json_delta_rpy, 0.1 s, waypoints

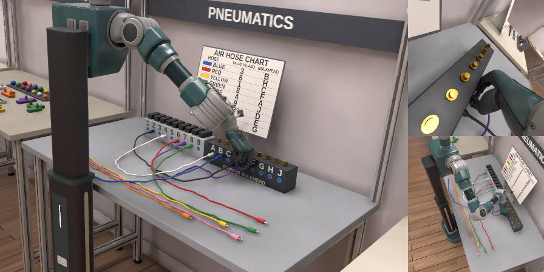R 347 -425 53, -1 5 -100, -10 -99 -5, 9, tips 14 33 124, 23 57 125, 6 56 125, -10 43 56, -22 41 51. Base. Camera -1106 -1118 714, 81 48 -32, 53 -85 6

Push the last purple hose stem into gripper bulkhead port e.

{"arm": {"position": {"x": 2.7, "y": -0.6, "z": 0.0}, "rotation": {"roll": -0.1, "pitch": -0.1, "yaw": -0.2}, "grip": 0.00, "thumb": {"thumb_x": 1.8, "thumb_y": 17.0, "thumb_z": -5.9}, "index": {"index_x": -1.0, "index_y": -6.9, "index_z": -2.5}, "middle": {"middle_x": 0.5, "middle_y": -9.2, "middle_z": -3.8}, "ring": {"ring_x": -0.3, "ring_y": -0.1, "ring_z": 0.0}, "little": {"little_x": 0.6, "little_y": -0.5, "little_z": 0.9}}, "base": {"forward": 0.1, "left": 0.0, "turn_left": 0.0}}
